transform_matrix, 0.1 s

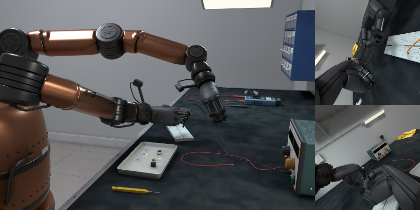R 638 141 76, 64 77 -8, 77 -64 -4, 0, tips 15 33 90, 17 42 91, 6 38 52, -8 36 47. L 718 161 49, 39 -1 -92, -20 97 -10, 4, tips 13 -31 104, 18 -48 105, 3 -48 105, -11 -48 102. Camera 789 -686 301, -28 93 -24, 96 28 -1
right matrix: 0.081 0.767 0.637 0.638 0.041 -0.641 0.767 0.141 0.996 -0.036 -0.083 0.076; gripper: 0.000; thumb: 0.015 0.033 0.090; index: 0.017 0.042 0.091; middle: 0.006 0.038 0.052; ring: -0.008 0.036 0.047
left matrix: -0.901 -0.201 0.385 0.718 -0.223 0.975 -0.013 0.161 -0.373 -0.098 -0.923 0.049; gripper: 0.004; thumb: 0.013 -0.031 0.104; index: 0.018 -0.048 0.105; middle: 0.003 -0.048 0.105; ring: -0.011 -0.048 0.102

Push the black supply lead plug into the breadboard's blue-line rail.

right matrix: 0.079 0.756 0.650 0.641 0.022 -0.653 0.757 0.155 0.997 -0.045 -0.068 0.071; thumb: 0.017 0.040 0.086; index: 0.018 0.035 0.086; middle: 0.006 0.038 0.053
left matrix: -0.900 -0.204 0.385 0.719 -0.226 0.974 -0.012 0.161 -0.373 -0.098 -0.923 0.049; gripper: 0.005; thumb: 0.013 -0.030 0.104; ring: -0.011 -0.049 0.102
